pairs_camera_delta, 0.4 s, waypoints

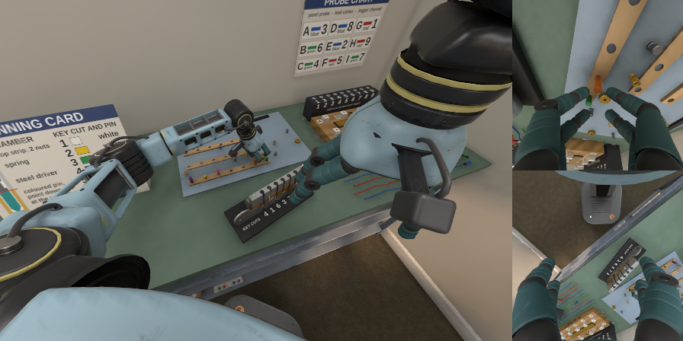R 120 37 238, 0 64 77, -94 -27 22, 112, tips 19 -66 131, 19 66 131, -19 66 131, -19 -66 131. L 9 -63 714, 26 43 87, -65 -58 48, 22, tips 18 19 131, 19 -19 131, -19 -19 131, -19 19 131. Base. Head 20 50. Camera 573, 0 -64 -77

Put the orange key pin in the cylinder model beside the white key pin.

R: position x=+0 y=+0 z=+0 rotation rx=+0.1 ry=+0.0 rz=+0.0 | L: position x=+1 y=+5 z=+5 rotation rx=+0.4 ry=+0.0 rz=+0.0 grip=-1 thumb thumb_x=+0 thumb_y=+0 thumb_z=+0 index index_x=+0 index_y=+0 index_z=+0 middle middle_x=+0 middle_y=+0 middle_z=+0 ring ring_x=+0 ring_y=+0 ring_z=+0 | base forward=+0 left=+0 turn_left=+0.0
